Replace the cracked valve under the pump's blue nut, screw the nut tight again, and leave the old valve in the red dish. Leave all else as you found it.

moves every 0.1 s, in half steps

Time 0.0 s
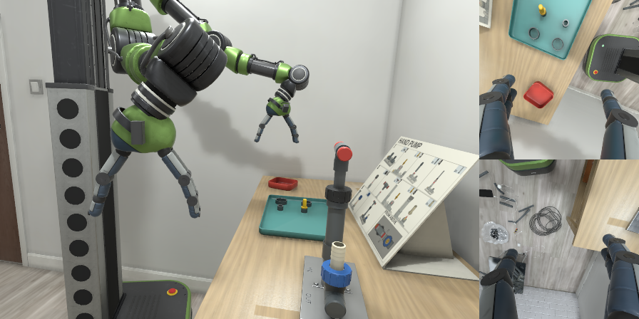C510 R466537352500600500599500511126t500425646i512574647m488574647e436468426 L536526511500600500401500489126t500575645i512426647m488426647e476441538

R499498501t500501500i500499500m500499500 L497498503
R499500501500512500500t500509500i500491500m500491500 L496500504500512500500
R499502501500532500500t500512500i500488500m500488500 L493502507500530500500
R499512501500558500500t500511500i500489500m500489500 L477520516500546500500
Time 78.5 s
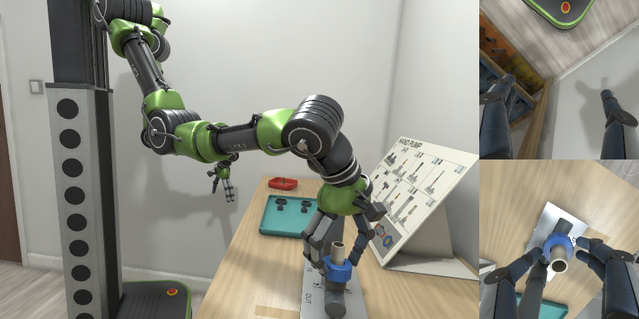C510 R543562359498600499409498458051t500465645i512533646m488533646e463513411 L482603575500600500441500581126t500575645i512426647m488426647e408532559

R501508501503348497500
R500506503503350497500
R500502503503350497500
R498500504503358500500t500503500i500497500m500498500
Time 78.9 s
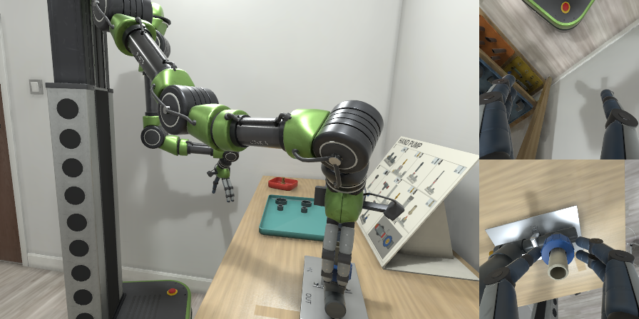C510 R544564358500600498469498405051t500465645i512533646m488533646e473501401 L482603575500600500441500581126t500575645i512426647m488426647e407532559

R500496506503394500500t500506500i500496500m500496500
R498494507t500502500i500498500m500498500
R497494506503474500500t500507499i500495499m500494499
Rt500512497i500491498m500491498
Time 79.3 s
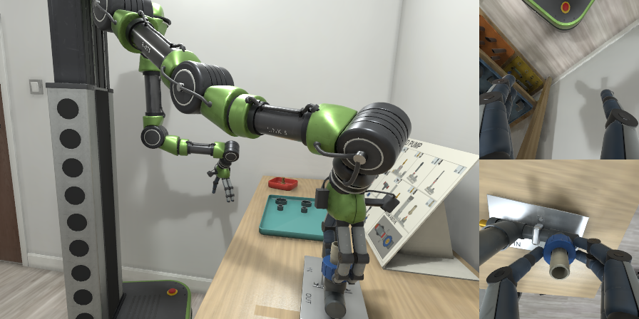C510 R544564359500600500504500400042t500470645i512529646m488529646e480490397 L482603575500600500441500581126t500575645i512426647m488426647e407532559

Rt500520494i500484496m500485496
Rt500522493i500484496m500483496
hold
R497496500500508500500t500522493i500483496m500483496
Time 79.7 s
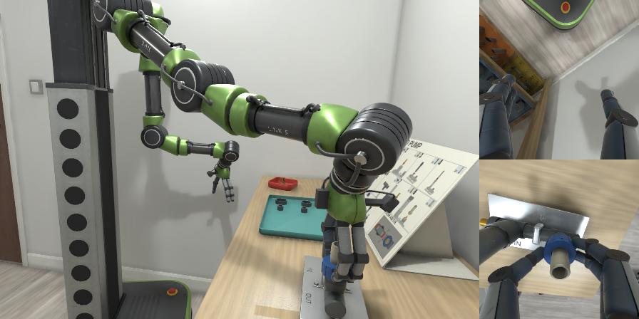C510 R544564359500600500505500400038t500472644i512527646m488527646e481489397 L482603575500600500441500581126t500575645i512426647m488426647e407532559

R497496500499546499500
R497496500499590499500
R497498500499626499500
R497498500500644500500
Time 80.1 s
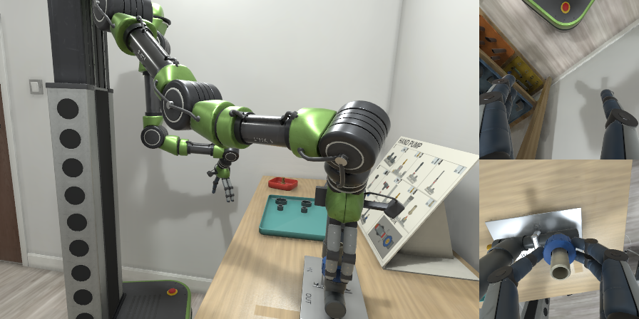C510 R544564359499600499460498409038t500472644i512526646m488527646e475499400 L482603575500600500441500581126t500575645i512426647m488426647e407532559

R496498501501650499500
R496498501500652497500
R497498503500652497500
R497498503499652496500
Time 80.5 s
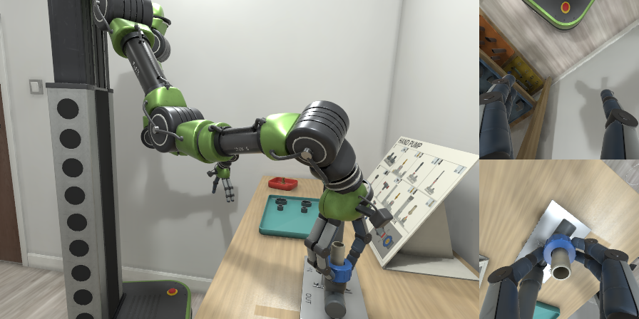C510 R544564359498600500406498467038t500472644i512526646m488527646e465512409 L482603575500600500441500581126t500575645i512426647m488426647e407532559

R497498503499652496500
R497496503499646496500t500517495i500488497m500487497
R497496503497608497500t500506499i500496499m500496499
R497496503497558497500t500499500i500501500m500501500
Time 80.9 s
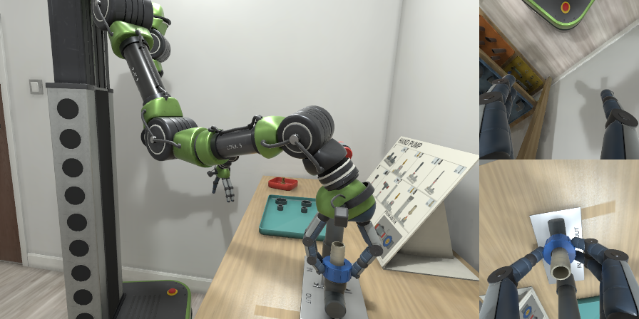C510 R544564359499600501407499537039t500471645i512527646m488527646e460518417 L482603575500600500441500581126t500575645i512426647m488426647e407532559

R497496503497484497500t500498500i500502500m500502500
R497498503499422499500t500498500i500503500m500503500
R499498501500380500500
R500498503500360500500
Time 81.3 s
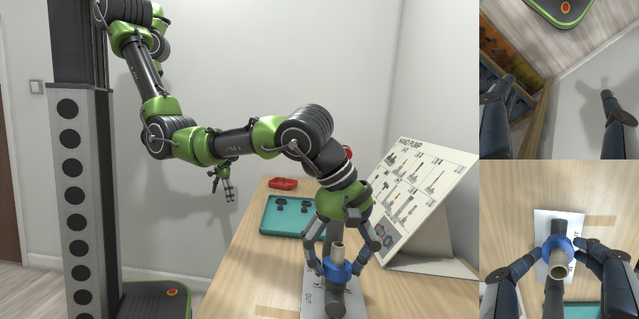C510 R543564359498600499400498500045t500467645i512529646m488530646e460517416 L482603575500600500441500581126t500575645i512426647m488426647e407532559

R500496500501352499500
R501496501503348497500
R500494500503348497500t500501499
R500494503503348497500
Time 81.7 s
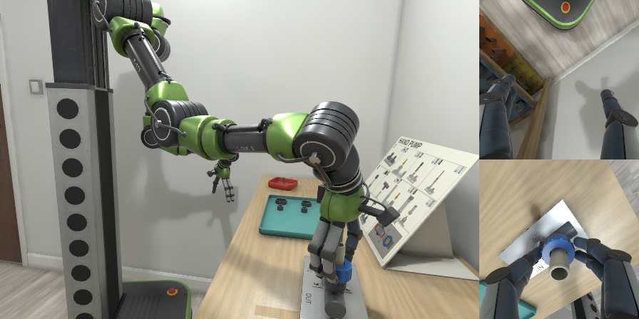C510 R544564359499600498432498427045t500467644i512530646m488530646e467508406 L482603575500600500441500581126t500575645i512426647m488426647e407532559

R500494503504350499500t500501499
R500494503503358500500t500499501i500497500m500497500
R498492504503394500500t500502501i500498500m500498500
R497494506503444500500t500510499i500493499m500493499
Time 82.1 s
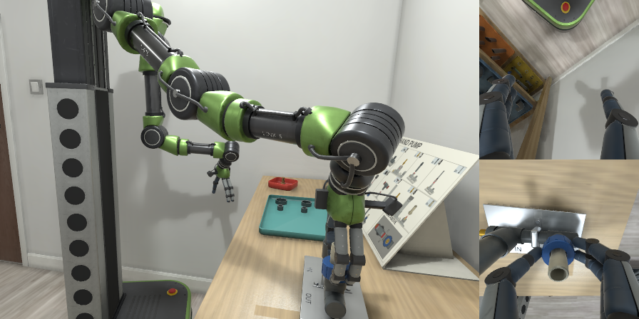C510 R544564359500600499496499400044t500467645i512528646m488529646e478493398 L482603575500600500441500581126t500575645i512426647m488426647e407532559

R496494504503516500500t500519495i500487497m500487497
R497496503500578500500t500523492i500483495m500483495
R496496501500622500500t500521493m500483495
R496496501499642499500t500522493i500482495m500482495
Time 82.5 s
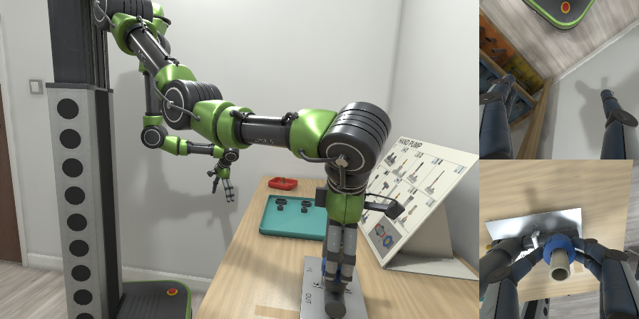C510 R544564359499600499460499408038t500471644i512526646m488526646e475498400 L482603575500600500441500581126t500575645i512426647m488426647e407532559

R497496503500650497500
R497496503500652497500
R497496503500654497500
R497496503499654496500
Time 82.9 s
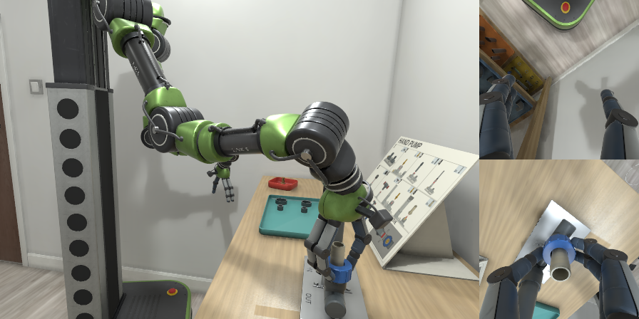C510 R544564359498600500406498467037t500471644i512525646m488526646e465512409 L482603575500600500441500581126t500575645i512426647m488426647e407532559

R498496504499652496500
R498496504497644494500
R500496503497606494500
hold
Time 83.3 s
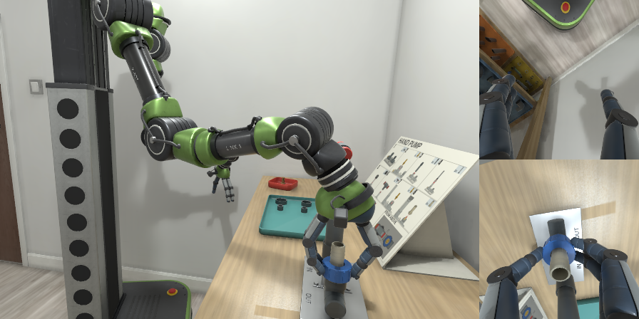C510 R544564359499600500407499536037t500471644i512525646m488526646e460518418 L482603575500600500441500581126t500575645i512426647m488426647e407532559

R500494503
R500494503499510499500
hold
hold
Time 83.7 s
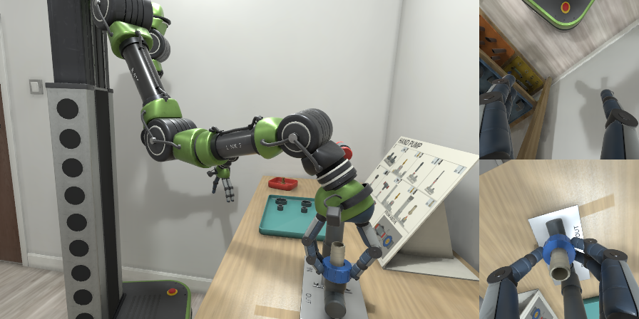C510 R544564359499600500410500543037t500471644i512525646m488526646e460519419 L482603574500600500441500581126t500575645i512426647m488426647e407532559

hold
R499496501499502499500t500517496i500487497m500487497
R499496501500496500500t500506499i500496499m500496499
R497496503500458500500t500499500i500501500m500501500
R497496503500414500500t500498500i500502500m500502500
R499496501500376500500t500497500i500503500m500503500
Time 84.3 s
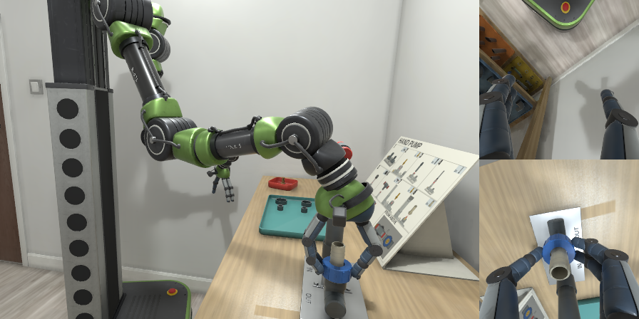C510 R544564359499600500404499527042t500468645i512527646m488527646e460518417 L482603575500600500441500581126t500575645i512426647m488426647e407532559

R499496501501358499500
R500496500501352499500
R500496500503350497500
R500496500503350497500i500501500m500501500
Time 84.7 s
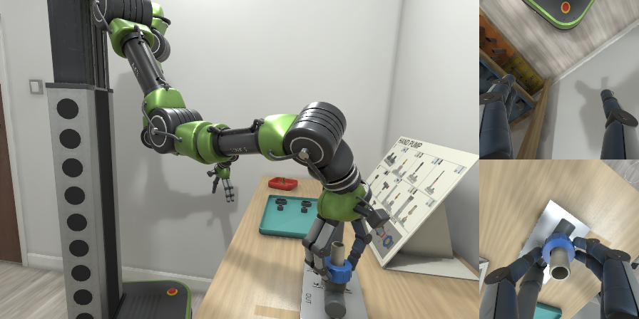C510 R544564359498600499413498451045t500467645i512529646m488530646e465511409 L482603575500600500441500581126t500575645i512426647m488426647e407532559

R501496501503350497500t500501500i500502500m500502500
R500494503504350499500
R498494504503356500500t500503501i500496500m500496500
R497492506503392500500t500502500i500498500m500498500
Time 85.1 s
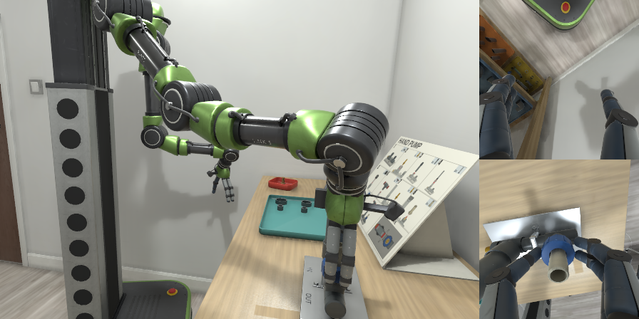C510 R544565358499600498476498403046t500467645i512530646m488531646e476497400 L482603575500600500441500581126t500575645i512426647m488426647e407532559

R497494506503442500500t500509499i500492499m500492499
R497496503503516500500t500518495i500488497m500488497
R499496501500580500500t500522492i500483495m500484495
R497496500500622500500t500521493
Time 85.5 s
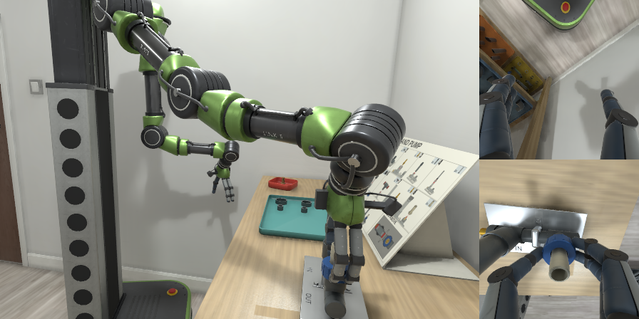C510 R544564359499600499486499401038t500471645i512526646m488527646e478494398 L482603575500600500441500581126t500575645i512426647m488426647e407532559

R496496501499642499500t500523492i500482495m500482495
R497496503500650497500t500523493
R497496503500652497500
R497496503500654497500i500483495
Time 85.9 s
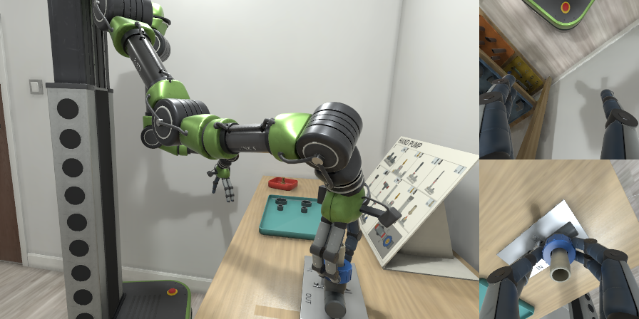C510 R544565359498600499420498440037t500471644i512525646m488526646e467509407 L482603575500600500441500581126t500575645i512426647m488426647e407532559

R497496503499654496500
R498496504499652496500
R498496504497644494500t500517495i500487497m500487497
R500494503497608494500t500506499i500496499m500496499
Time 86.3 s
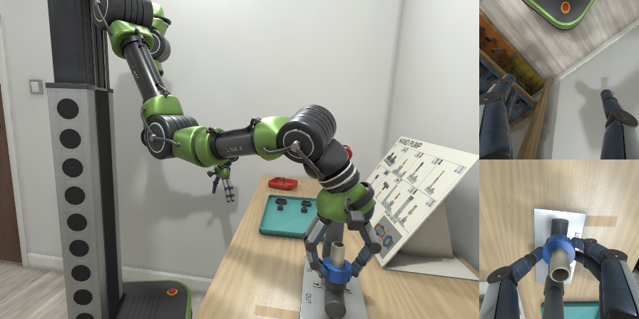C510 R544565359498600501401498517038t500471644i512525646m488526646e461517416 L482603575500600500441500581126t500575645i512426647m488426647e407532559

R500494503497558497500t500499500i500501500m500501500
R499496501499486499500t500498500i500502500m500502500
R499496501499422499500t500498500i500503500m500503500
R499496501500380500500
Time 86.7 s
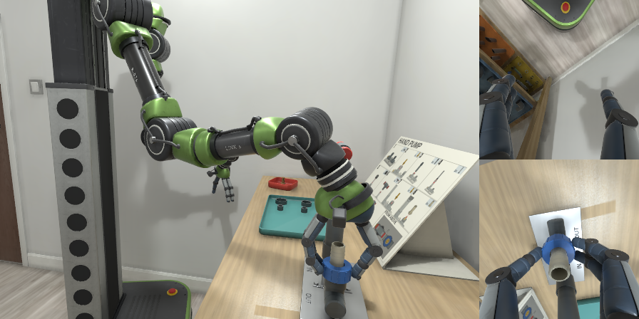C510 R543564359499600500404499526043t500467645i512528646m488528646e460518417 L482603575500600500441500581126t500575645i512426647m488426647e407532559

R499496501499360499500t500499500
R500496500500352497500
R501496501503350497500
R501494501503348497500
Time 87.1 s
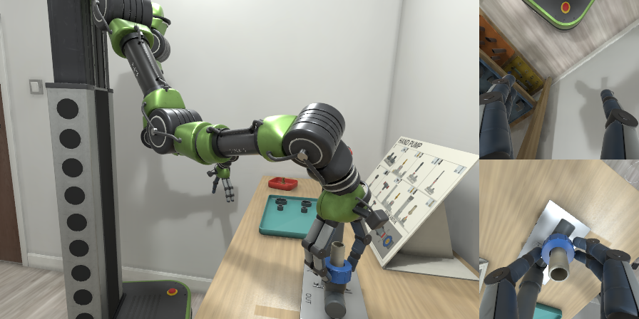C510 R543565359498600499413498451046t500466645i512529646m488529646e465512409 L482603575500600500441500581126t500575645i512426647m488426647e407532559

R501494501504348499500
R501494501504348499500t500501500i500502500m500502500
R500494503503356500500t500503501i500497501m500497501
R498494507503394500500t500500501i500500501m500500501
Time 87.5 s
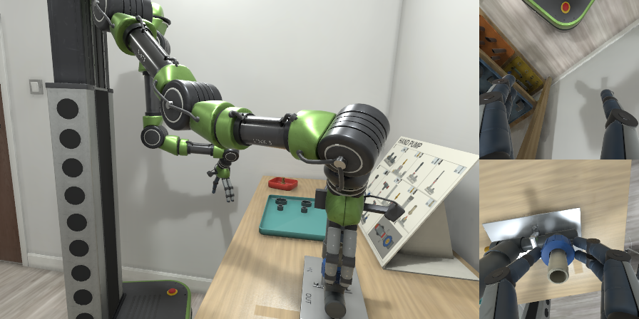C510 R544565358499600499477498403046t500467645i512530646m488530646e476496399 L482603575500600500441500581126t500575645i512426647m488426647e407532559

R497494506503444500500t500506499i500495499m500495499
R496494504501518499500t500514496i500490497m500490497
R496496501500580500500t500524493i500481495m500481495
R496496501500622500500t500523493i500482495m500482495
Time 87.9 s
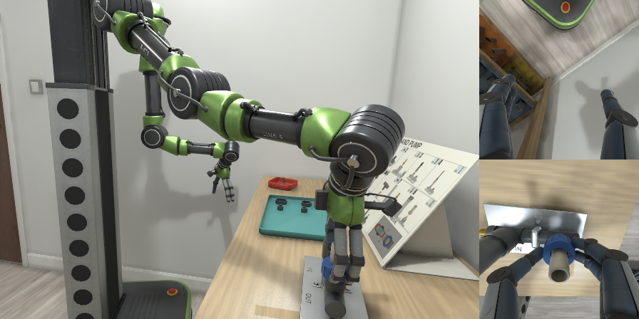C510 R544565359500600499485499401038t500470644i512526646m488526646e477494399 L482603575500600500441500581126t500575645i512426647m488426647e407533559

R497496503500642500500t500523493m500482495
R497496503500648497500
R497496503500652497500m500483495
R498496504499652496500t500522493
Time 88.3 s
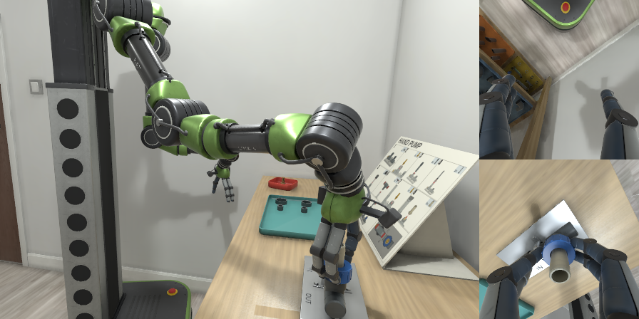C510 R544565359498600499420498440038t500470644i512525646m488526646e467509407 L482603575500600500441500581126t500575645i512426647m488426647e407532559

R498496504499652496500
R498496504499652496500
R498496504499644496500
R500494503497606494500
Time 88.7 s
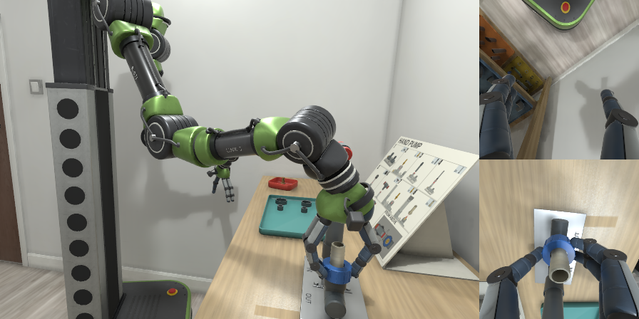C510 R544565359498600501401498517038t500470644i512525646m488525646e461517416 L482603575500600500441500581126t500575645i512426647m488426647e407532559

R500494503496562496500
R500494503497528497500
hold
Ri500485496m500484496
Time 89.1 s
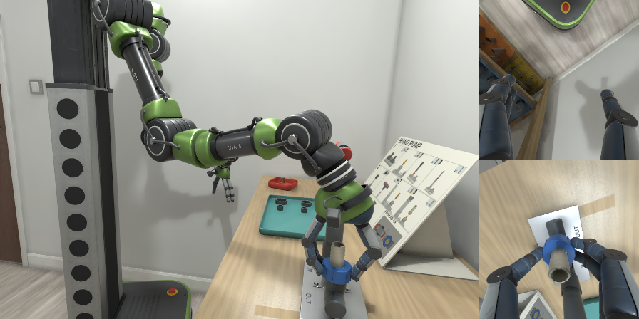C510 R544565359500600500410500543038t500470644i512525646m488526646e460519419 L482603575500600500441500581126t500575645i512426647m488426647e407532559

hold
hold
R500496503499502499500t500516496i500488497m500488497
R499496501500496500500t500505499i500496499m500496499
R497496503500458500500t500499500i500501500m500501500
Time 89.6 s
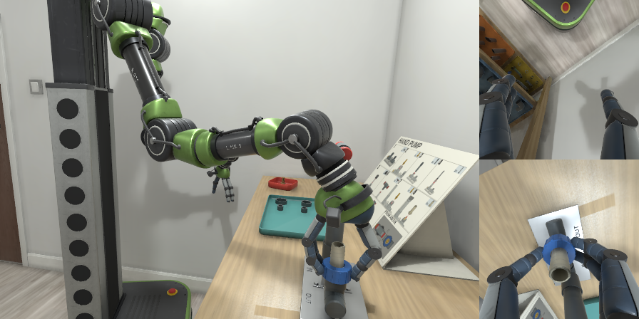C510 R544565359499600500409499542039t500470645i512526646m488527646e460519419 L482603575500600500441500581126t500575645i512426647m488426647e407532559

R497496503500412500500t500498500i500502500m500502500
R499496501500376500500t500497500i500503500m500503500
R499498501501358499500
R500496500501352499500
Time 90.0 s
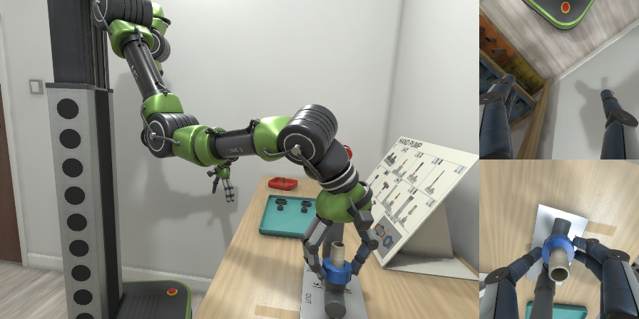C510 R543565359498600499402498480045t500467645i512529647m488529646e462516414 L482603575500600500441500581126t500575645i512426647m488426647e407532559

R500496500503350497500
R500494500503350497500i500501500m500501500
R501496501503348497500t500501500i500503500m500502500
R500494503503348497500
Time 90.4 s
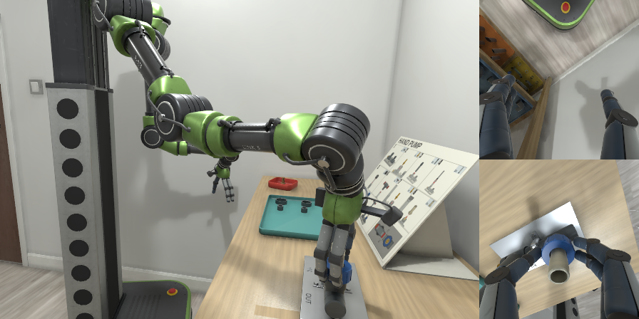C510 R544565359499600498449498414047t500467645i512531647m488531646e470505404 L482603575500600500441500581126t500575645i512426647m488426647e408532559

R500494503503356500500t500503501i500497500m500496500
R498494504503394500500t500502501i500497500m500498500
R497494506503444500500t500509499i500492499m500492499
R496496504503518500500t500517495i500487497m500488497
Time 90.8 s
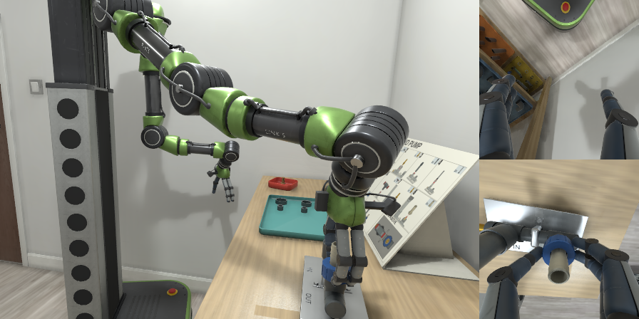C510 R544565359500600499500499400041t500469645i512527646m488527646e480491397 L482603575500600500441500581126t500575645i512426647m488426647e407532559

R497496503500580500500t500523492i500483495m500484495
R496496501500622500500t500521493i500485495m500484495
R496496501500642500500t500523492i500483495m500481495
R497494503500650497500
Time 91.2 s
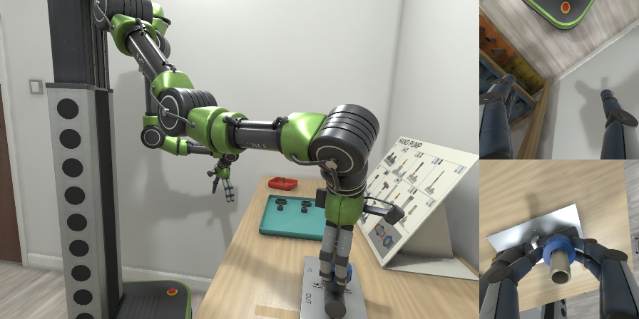C510 R544565359498600499442498418038t500471645i512525646m488526646e472502402 L482603575500600500441500581126t500575645i512426647m488426647e407532559

R497494503500652497500m500482495
R496494504499652496500
R496494504499652496500
R497494506499652496500
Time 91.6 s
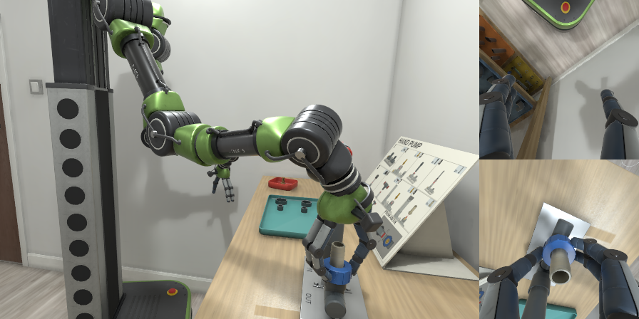C510 R544565359498600500401498487038t500470645i512525646m488526646e463514412 L482603575499600500441500581126t500575645i512426647m488426647e407532559

R498494504499646496500t500517496i500488497m500487497
R498494504497608494500t500506499i500496499m500496499
R500494503497558494500t500499500i500501500m500501500
R500494503497484497500t500498500i500502500m500502500
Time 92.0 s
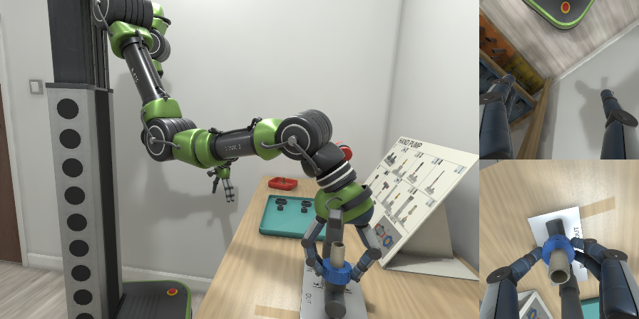C510 R543565359499600500408499540041t500468645i512526646m488527646e460519418 L482603575500600500441500581126t500575645i512426647m488426647e407532559

R500496503499422499500t500498500i500504500m500504500
R499496501500380500500m500503500
R500498500500360500500
R500496500501352499500
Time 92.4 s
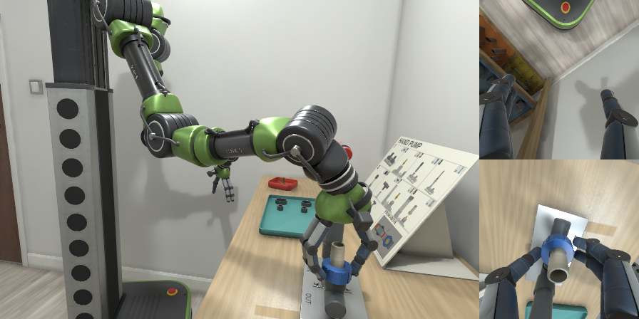C510 R543565359498600499402498480046t500466645i512529646m488530646e461516414 L482603575500600500441500581126t500575645i512426647m488426647e407532559

R501496501503350497500t500500499
R501494501503350497500
R501494501503350497500i500502500m500502500
R501494501503348497500
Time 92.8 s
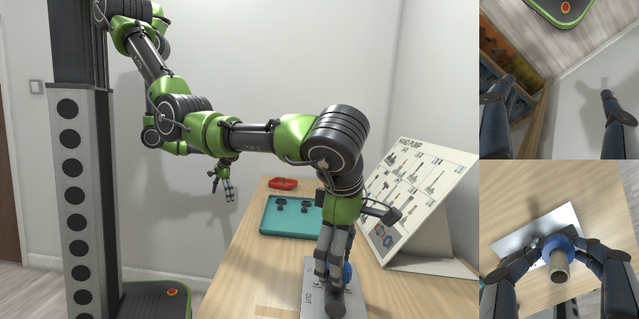C510 R544565359499600498448498414047t500466644i512530646m488531646e470505404 L482603575500600500441500581126t500575645i512426647m488426647e407532559

R500494503503356500500t500503501i500497500m500496500
R500494506503392500500t500504501
R497492506503444500500t500499501i500501500m500500501
R496494504503518500500t500504499i500498499m500498499
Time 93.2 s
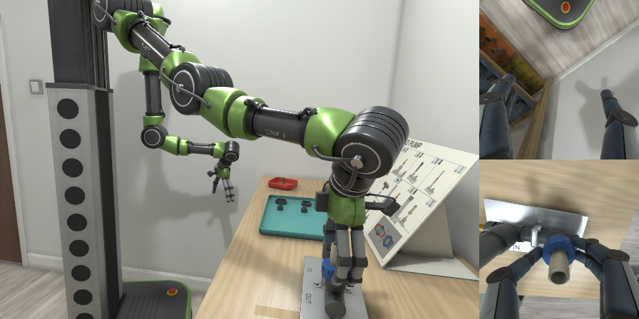C510 R544565359500600499500499400044t500467645i512529646m488529647e480490397 L482603575500600500441500581126t500575645i512426647m488426647e407532559

R496496501500580500500t500513497i500492498m500491498
R496498501500622500500t500524492i500482495m500482494
R497498503499642499500t500524493i500483496m500482495
R497496503500648497500i500484496
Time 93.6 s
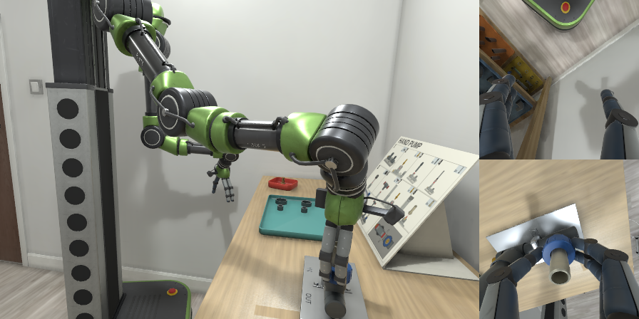C510 R544565359498600499442498419038t500470644i512525645m488526646e472502402 L482603575500600500441500581126t500575645i512426647m488426647e407532559

R497496503500652497500t500523493
R497496503500652497500
R497496506499652496500
R498496504499652496500
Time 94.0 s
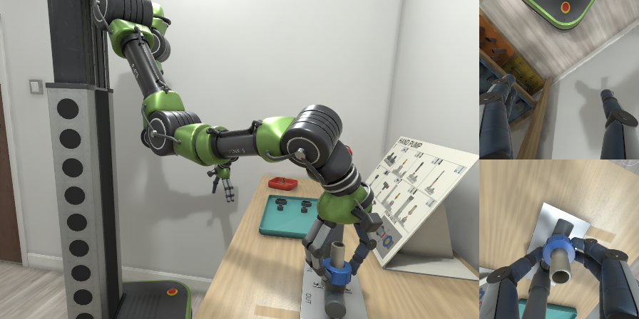C510 R544565359498600500401498487038t500470644i512525646m488526646e463514412 L482603575500600500441500581126t500575645i512426647m488426647e407532559

R498496504497644494500
R500496503497606494500
hold
R500496503497526497500
